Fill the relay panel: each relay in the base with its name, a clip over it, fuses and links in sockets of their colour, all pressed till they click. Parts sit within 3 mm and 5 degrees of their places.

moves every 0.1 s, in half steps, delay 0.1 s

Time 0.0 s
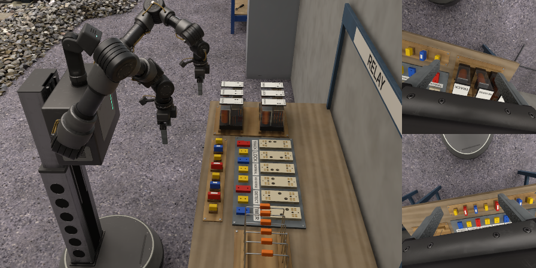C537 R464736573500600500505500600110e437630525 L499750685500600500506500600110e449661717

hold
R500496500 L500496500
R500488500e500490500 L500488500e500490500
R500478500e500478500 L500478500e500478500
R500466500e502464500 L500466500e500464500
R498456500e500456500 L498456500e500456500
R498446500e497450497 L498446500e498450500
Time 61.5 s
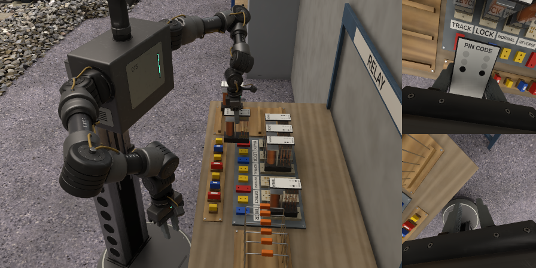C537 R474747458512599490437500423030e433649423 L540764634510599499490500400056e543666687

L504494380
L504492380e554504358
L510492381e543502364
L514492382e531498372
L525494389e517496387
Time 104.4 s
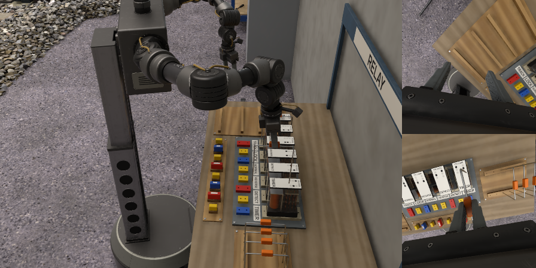C537 R564716530515599498490500400012e507637494 L538747720509599505548500412071e511653767

R531490618
R531494618
R533498618
R534498616500500500500
R531500618
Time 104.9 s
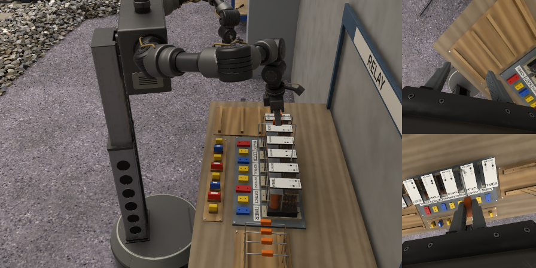C537 R570714556515599498490500400012e526628513 L538747720509599505548500412071e511654767

R531502618e561486602
R531502618
R533502620
R531502620
R531504618
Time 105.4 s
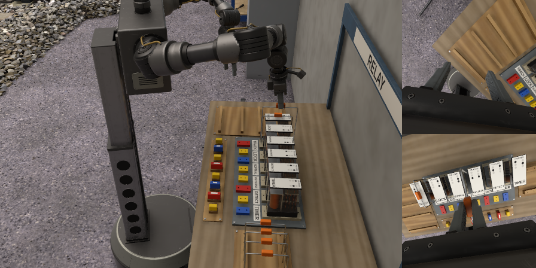C537 R578714588515599498490500400012e541626539 L538747720509599505548500412071e511654768

R532508616
R532510614
R526518596
R519532572
R510558539e512536546
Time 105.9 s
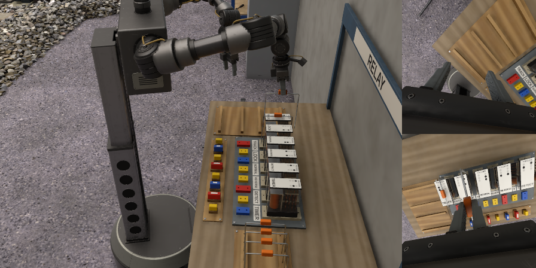C537 R585716615515599498490500400012e548629566 L538748720509599505548500412071e511654767

R505588515e513552525
R502610500e514570511
R500620498e514590503
R500618498e509590504
R498616500e506586512
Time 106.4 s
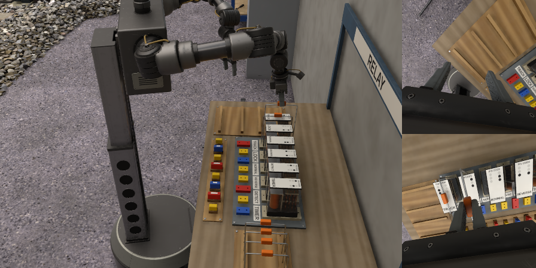C537 R587738621515599498490500400012e551643573 L538747720509599505548500412071e511654768

R498598500
R498574500
R498548500
hold
R500504500
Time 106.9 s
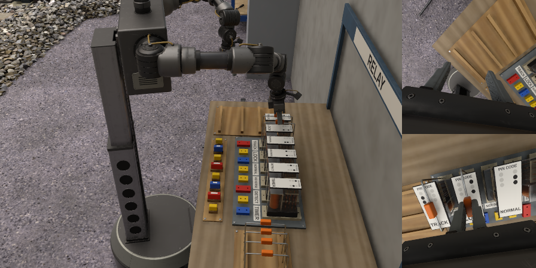C537 R587760621515599498490500400012e552660575 L538748720509599505548500412071e511654768

hold
hold
R500502498
R502508498
R502518498
R500526500
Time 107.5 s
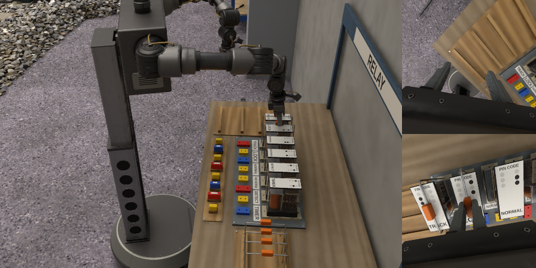C537 R587761620515599498490500400012e552661576 L538747720509599505548500412071e511654768

R498532500
R500532500
R500530500
R500538498
R500542498
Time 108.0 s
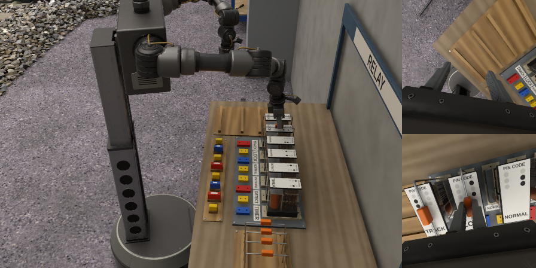C537 R587765621515599498490500400012e552664577 L537747720509599505548500412071e511654768

hold
R500530498
R500518498
R500510498
R500502498
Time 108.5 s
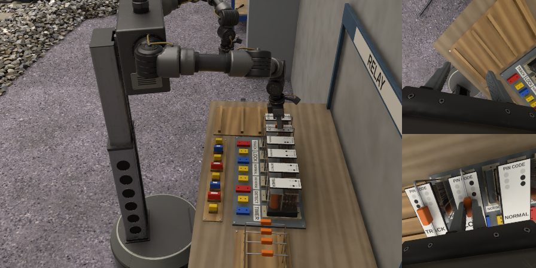C537 R587765621516599499490500400012e552664577 L537747720509599505548500412071e511654768

hold
hold
hold
R500500500500500500500
hold
hold
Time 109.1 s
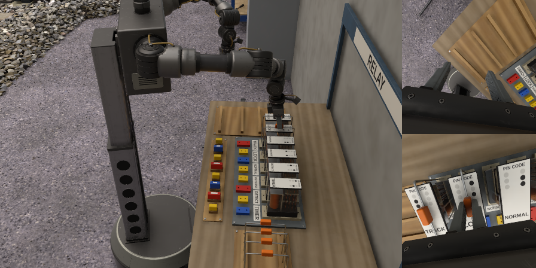C537 R587765621516599499490500400012e552664576 L537747720509599505548500412071e511654768

hold
R500500500500500500517
hold
hold
hold
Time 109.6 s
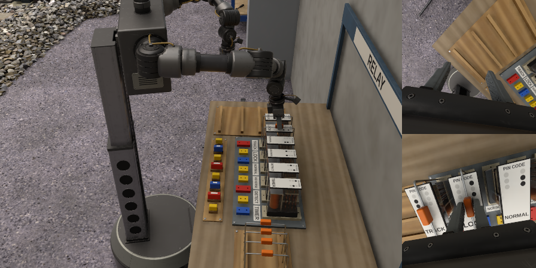C537 R587765621516599499490500400019e552664576 L538747720509599505548500412071e511654768

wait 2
R500492500500500502500
R500470498
R499454487500500502500
R490456463
R480472432
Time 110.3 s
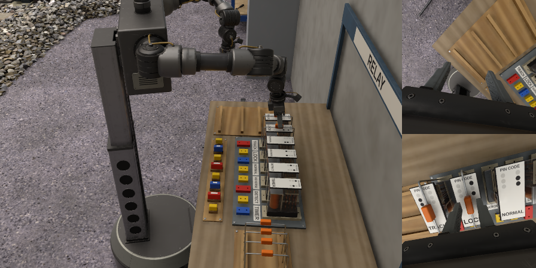C537 R587760620516599498490500400029e552660575 L538748720509599505548500412071e511654768

R474482404
R472490387
R469494380
R469496382e471484391
R468496384e465484392
